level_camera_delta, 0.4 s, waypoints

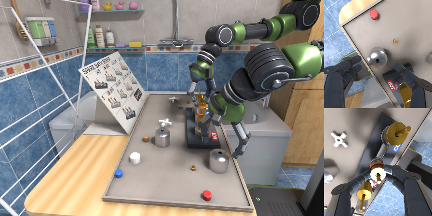R 145 279 645, 6 100 2, 89 -6 44, 26, tips 0 -23 145, 12 19 146, -12 20 146. L 156 314 415, 0 100 0, -78 0 62, 74, tips 0 46 145, 12 -45 146, -12 -45 147. Base. Camera 406, -1 43 90, 100 3 0

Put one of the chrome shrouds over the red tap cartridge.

R500499499501481501503t500498500i500501500m500502500 L500500500t500500500i500500500m500499500 B500500500
